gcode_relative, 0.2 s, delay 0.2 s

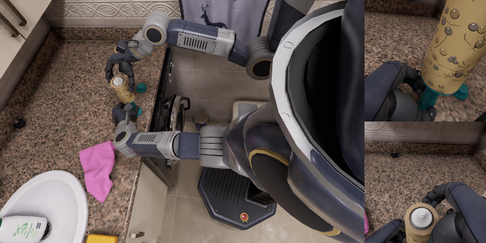R 544 -10 1070, 9 49 -87, 98 -19 0, 72, tips 15 4 124, 24 90 125, 6 90 125, -10 40 66, -21 39 59. L 544 -4 926, -1 -79 -61, -100 1 0, 19, tips 15 -30 124, 23 -63 125, 7 -65 125, -10 -43 56, -22 -42 51. Base. Camera 157 291 1595, 23 -39 -89, -93 -35 -9

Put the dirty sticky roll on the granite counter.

T1 G91 G1 X0.0 Y-0.9 Z-0.5 A0.0 B0.0 C0.0 S61.9
T1 M100 (thumb) -0.1 7.9 0.0
T1 M100 (index) 0.0 -8.2 0.0
T1 M100 (middle) -0.3 -8.4 0.0
T2 G91 G1 X0.0 Y0.0 Z0.0 A0.0 B0.0 C0.0 S4.0
